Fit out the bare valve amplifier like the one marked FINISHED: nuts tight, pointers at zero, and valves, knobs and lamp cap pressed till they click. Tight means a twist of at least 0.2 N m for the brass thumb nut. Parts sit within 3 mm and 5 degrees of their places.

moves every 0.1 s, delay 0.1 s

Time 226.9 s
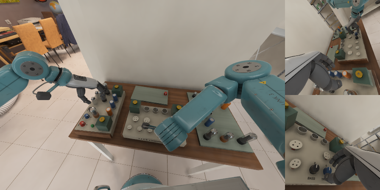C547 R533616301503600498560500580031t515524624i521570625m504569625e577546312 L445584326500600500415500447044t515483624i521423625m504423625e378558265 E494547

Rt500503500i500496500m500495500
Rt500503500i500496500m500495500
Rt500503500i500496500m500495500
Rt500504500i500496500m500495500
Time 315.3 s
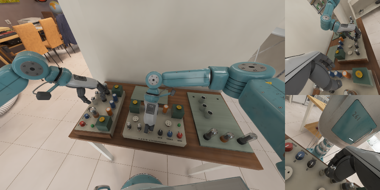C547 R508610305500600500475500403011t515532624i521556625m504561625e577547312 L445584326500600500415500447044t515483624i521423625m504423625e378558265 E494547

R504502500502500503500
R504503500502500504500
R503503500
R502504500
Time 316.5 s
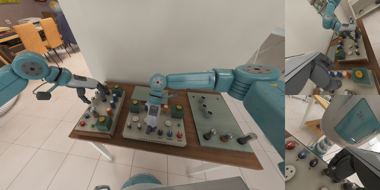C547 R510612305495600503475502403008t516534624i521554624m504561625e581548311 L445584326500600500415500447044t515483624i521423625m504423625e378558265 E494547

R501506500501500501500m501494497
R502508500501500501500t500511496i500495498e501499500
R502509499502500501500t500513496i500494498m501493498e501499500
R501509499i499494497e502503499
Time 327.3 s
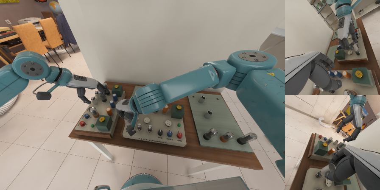C547 R481598309500600500422500562023t515528625i521566625m504566625e571539313 L445585326499600500415500447044t515483624i521423625m504423625e378558265 E494547

hold
hold
R501501500501500500500
R501504500502500500500
R501510500
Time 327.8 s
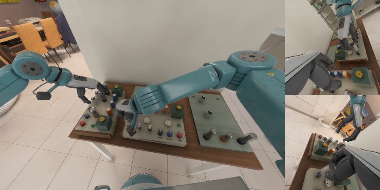C547 R482599309500600501422499562023t515528625i521566625m504566625e571539313 L445585326500600500415500447044t515483624i521423625m504423625e378558265 E494547

R501515500502500500500
R500519500
R500520500
R500521500
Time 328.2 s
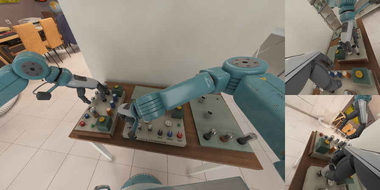C547 R482605309500600503422498562023t515528625i521566625m504566625e571544313 L445585326500600500415500447044t515483624i521423625m504423625e378558265 E494547

R500520500
R500517500t502513496
R500513500
R500509500
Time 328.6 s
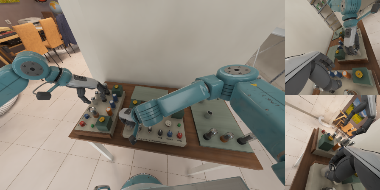C547 R482613309500600503422498562023t516528624i521566625m504566625e571550313 L445585326500600500415500447044t515483624i521423625m504423625e378558265 E494547

R500505500
R500502500
hold
hold
Rt500510498i500493499m500496499
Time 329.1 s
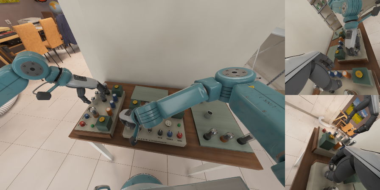C547 R482615309500600503422498562023t516528624i521566625m504566625e571552313 L445585326500600500415500447044t515483624i521423625m504423625e378558265 E494547

R500500499t500503500i500498500m500499500e499497501
Rt500499500i500501500m500501500
R500499499t500499500m500501500
R500494499t500498500i500502500m500502500
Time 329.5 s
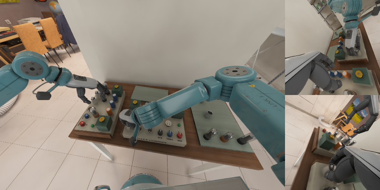C547 R482615309500600503422498562026t516526625i521567626m504567625e570551313 L445584325500600500415500447044t515483624i521423625m504423625e378558265 E494547

R500487500t500501500i500499500m500499500
R502478501t500498500i500502500m500502500
R507472503500501500500t500493500i500508500m500508500
R518474507500503500500t499492500
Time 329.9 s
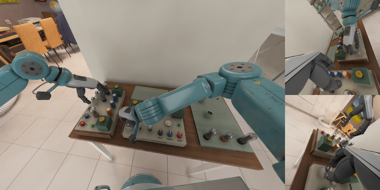C547 R483606309499600503422498562031t516524625i521570626m504570626e572545313 L445584325500600500415500447044t515483624i521423625m504423625e378558265 E494547

R529481511500506500500e530483494
R540489515500508500500e539488489
R547495516499509500500e547493484
R551497516499510500500e549496479
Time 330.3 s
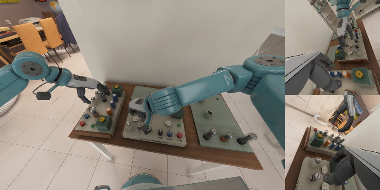C547 R498601315499600503429497570042t515518625i521576626m504576626e588541309 L445584326500600500415500447044t515483624i521423625m504423625e378558265 E494547

R551497515499510500500e548496475
R551497514500510500500e546496471
R552498514500510500500e544496467
R552498513499510499500
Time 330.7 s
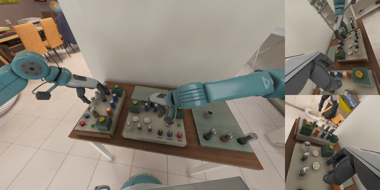C547 R517599320499600503438497579043t515518625i521576626m504576626e603539300 L445584325500600500415500447044t515483624i521423625m504423625e378558265 E494547

R552497512499510499500
R552497511500510500500
R552498511500510500500
R552500511499510500500
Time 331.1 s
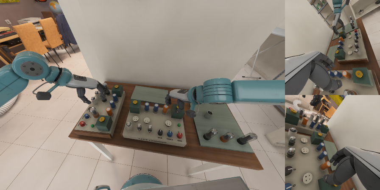C547 R539599325499600502451498587043t515518625i521576626m504576626e620539284 L445585326500600500415500447044t515483624i521423625m504423625e378558264 E494547

R552502510499510500500
R552507509500510499500
R551512508500510499500
R549517507499510500500
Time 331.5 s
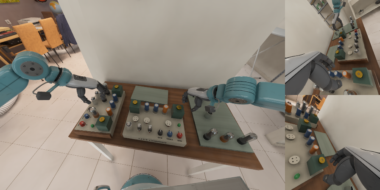C547 R561600329500600502464498593043t515518625i521576626m504576626e629540267 L445584326500600500415500447044t515483624i521423625m504423625e378558265 E494547

R548521506499509500500
R548522505500509499500
R548522504500509499500
R547521503500509500500
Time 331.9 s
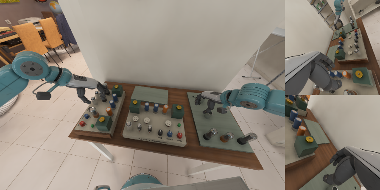C547 R584610332500600500478500598043t515518625i521576626m504576626e633542253 L445584326500600500415500447044t515483624i521423625m504423625e378558265 E494547

R543520502500508500500
R533515501500507500500
R521510500
R510505500500502500500
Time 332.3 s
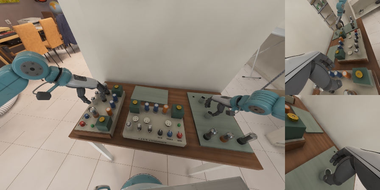C547 R597616333499600500487500599043t515518625i521576626m504576626e634542249 L445584326500600500415500447044t515483624i521423625m504423625e378558265 E494547

hold
hold
hold
R499503500
R499507500500500499500t500504500i500496500m500497500
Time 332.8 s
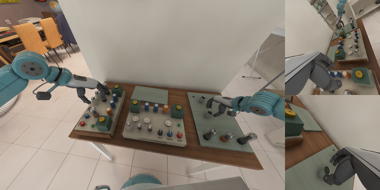C547 R599617333500600500488500599043t515518625i521576626m504576626e634542249 L445584326500600500415500447044t515483624i521423625m504423625e378558265 E494547

R500513500t500506500i500494500m500494500
R500515500t500506500i500494500
R500513500t500505500i500494500m500494500
R500509500t500505500i500494500m500494500
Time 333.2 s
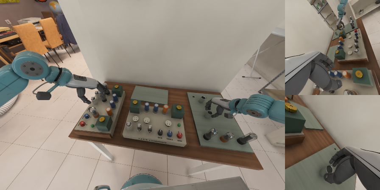C547 R599622333500600500488500599033t515523625i521571626m504571626e634543251 L445584326500600500415500447044t515483624i521423625m504423625e378558265 E494547

Rt500505500i500494500m500494500
Rt500505500i500493500m500494500
Rt500503499i500497499m500499499
Rt500508498i499495498m500498499
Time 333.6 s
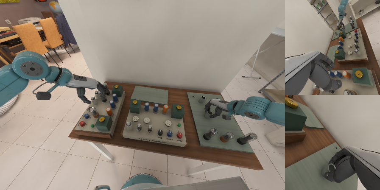C547 R599624333500600500488500599024t516526625i522565626m504565626e634543252 L445584326500600500415500447044t515483624i521423625m504423625e378558265 E494547

Rt501514496i499493497m500497498
R499500500t501514496i499492497
R496496501t501514496i500491497m501495498
R491490502
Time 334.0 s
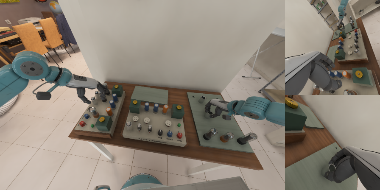C547 R599624333500600500488500599023t516528624i521565625m503566625e634543252 L445584326500600500415500447044t515483624i521423625m504423625e378558265 E494547

R481481504m501494498
R470474505i499491498
R461469504
R456467502
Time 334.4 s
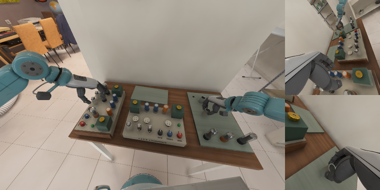C547 R589615334500600500488500599022t516528624i522564625m504566625e633543255 L445584326499600500415500447044t515483624i521423625m504423625e378558265 E494547

R455466500
R455467499
R455467497
R454469495e486493534
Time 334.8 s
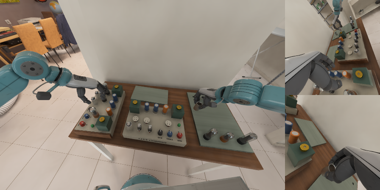C547 R573603334501600501488500599022t516528624i521564626m504566625e631542263 L445584326499600500415500447044t515483624i521423625m504423625e378558265 E494547

R452475493e481491539
R450483492e476491543
R448492490
R446498488499500500500
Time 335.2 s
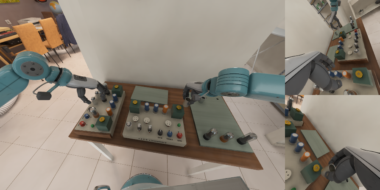C547 R553592331501600501488499599022t516528624i521564626m504566625e624539278 L445585326499600500415500447044t515483624i521423625m504423625e378558265 E494547

R446501485
R446503484e453500544
R447505482e449500540
R448506480e445502536
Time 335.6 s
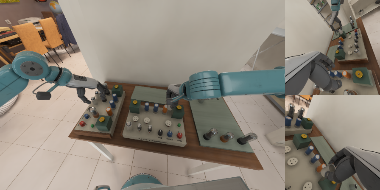C547 R530592325501600500488500599022t516528624i521564626m504566625e606538298 L445584326499600500415500447044t515483624i521423625m504423625e378558265 E494547

R449506478e441505530
R449506477e439507525
R452508475e440508518
R458510475
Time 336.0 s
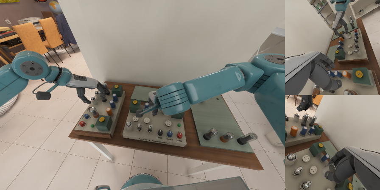C547 R509595316501600500489500599022t516528624i521564626m504566625e582540311 L445584326499600500415500447044t515483624i521423625m504423625e378558265 E494547

R470508481
R481506486
R491503493
hold
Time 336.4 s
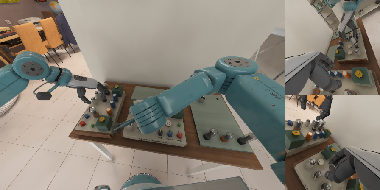C547 R495598308501600500488500599022t516528624i521564626m504566625e564544314 L445585326499600500415500447044t515483624i521423625m504423625e378558265 E494547

hold
R500502500
R500505500501500500500
R500510500
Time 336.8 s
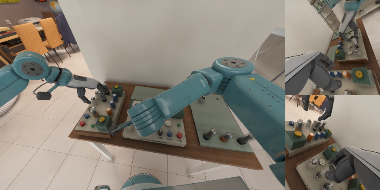C547 R494599307501600500488500599022t516528624i521564626m504566625e563545314 L445585326500600500415500447044t515483624i521423625m504423625e378558265 E494547

R500515499501500500500
R500518500
R501520500
R501520500e499509499
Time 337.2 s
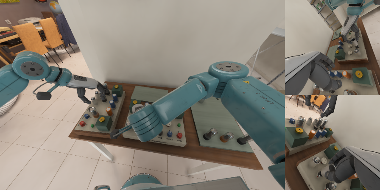C547 R494604307501600501488499599022t516528624i521564626m504566625e562548314 L445585326500600500415500447044t515483624i521423625m504423625e378558265 E494547

R500519500e499508499
R500516500e499508499
R500513500e500507499
R500509500
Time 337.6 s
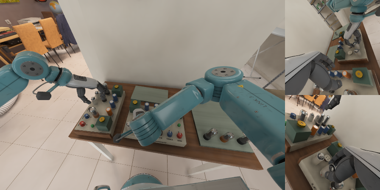C547 R495613307501600501488499599022t516528624i521564626m504566625e562552313 L445584326500600500415500447044t515483624i521423625m504423625e378558265 E494547

R500505500
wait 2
R500501500t501510498i499493498m500496499
R499501500t500503499i500498499m500499499
Rt500499500i500501500m500501500
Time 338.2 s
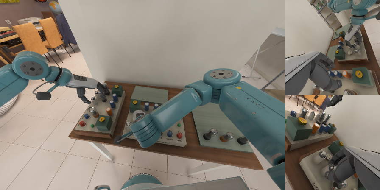C547 R494615307500600501488499599022t516527624i521564626m504565625e562553313 L445584326500600500415500447044t515483624i521423625m504423625e378558265 E494547

R500500500t500499500m500501500
R500495500t500499500i500502500m500502500
R500487500i500501500m500501500
R502477501t500497500i500504500m500504500
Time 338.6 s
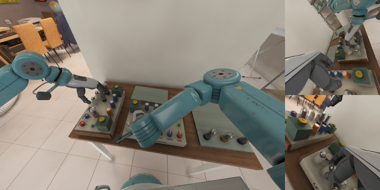C547 R494614307501600501488499599026t515525624i522566626m504567625e562553313 L445585326500600500415500447044t515483624i521423625m504423625e378558265 E494547

R507472503t500492500i500510500m500508500
R517475509500502499500i500509500e519481501
R528481515500504500500t500495500e532482498
R538488520500505500500e546487494
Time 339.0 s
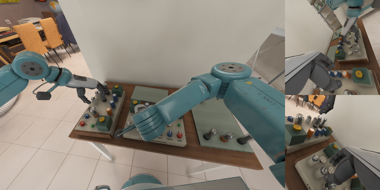C547 R499603310501600501490499600041t515519624i522575626m504575625e570545313 L445584326500600500415500447044t515483624i521423625m504423625e378558265 E494547

R545493523500505500500e552491488
R547496524500505500500e554492483
R548496524500506500500e552493478
R548496524500506500500e548492475
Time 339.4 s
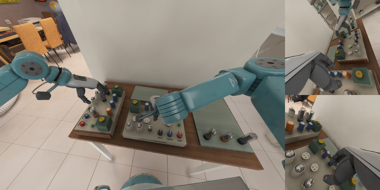C547 R518600319500600501498499600043t515518624i522576626m504576625e592542306 L445584325500600500415500447044t515483624i521423625m504423625e378558264 E494547

R548497524500506500500
R547497525500505500500
R547497525500505500500
R548499524500506500500
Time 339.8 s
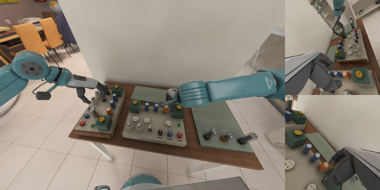C547 R535599328500600501505499600043t515518624i522576626m504576625e607540297 L445584325500600500415500447044t515483624i521423625m504423625e378558264 E494547

R548501524500506500500
R547505524500506500500e521499474
R546508524500505499500e518498477
R545513523500505500500
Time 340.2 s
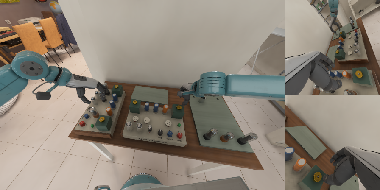C547 R555599339500600500513500599043t515518624i522576626m504576625e619540285 L445584325500600500415500447044t515483624i521423625m504423625e378558265 E494547

R545517522500505500500
R545518523500506500500
R545517523501506500500
R545517523501505500500
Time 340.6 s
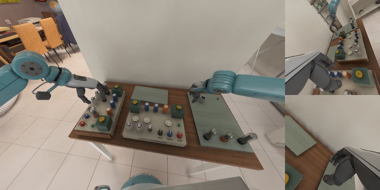C547 R574605349500600500521500598043t515518624i522576626m504576625e624541278 L445584325500600500415500447044t515483624i521423625m504423625e378558265 E494547

R545518522500505500500
R543517522500505500500
R539516520500505499500e498501503
R530512515501504499500e497500505
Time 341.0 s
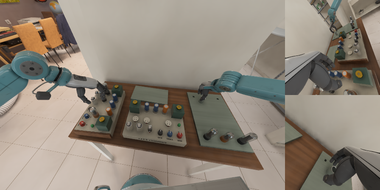C547 R595614359500600499529501596043t515518624i522576626m504576625e625544276 L445584325500600500415500447044t515483624i521423625m504423625e378558265 E494547

R520507510
R510504505
R503501502500501500500
hold
